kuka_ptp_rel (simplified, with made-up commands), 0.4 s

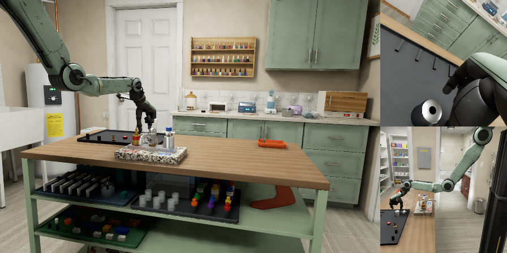R joints 3 25 68 2 -56 -3, 748 -15 905, -1 -1 -100, 100 -1 -1, 40, tips 19 16 149, 19 97 150, 8 52 90, -13 49 80. Torso joints 796. Base. Camera -340 -804 1143, 89 42 -17, 43 -90 2

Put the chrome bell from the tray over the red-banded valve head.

PTP_REL {A1 0.02, A2 0.31, A3 -1.49, A4 0.30, A5 1.03, A6 -0.29}
GRIP(40.3)
